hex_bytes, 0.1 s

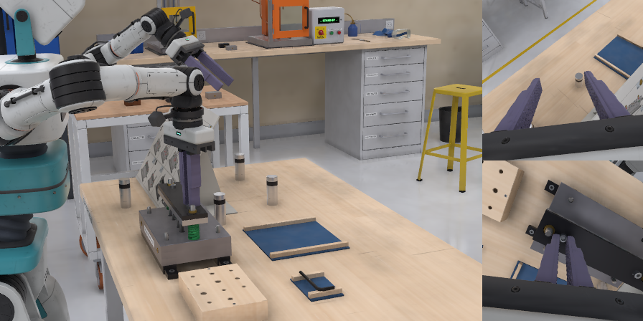R -120 492 1477, 0 100 0, -61 0 79, 12. L -58 315 1952, 72 64 -26, -34 0 -94, 72. Base. Camera 636, -1 27 96, 100 3 0

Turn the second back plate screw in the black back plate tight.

8018098007FF7FC6B7CAA80080080080080080070A800800800
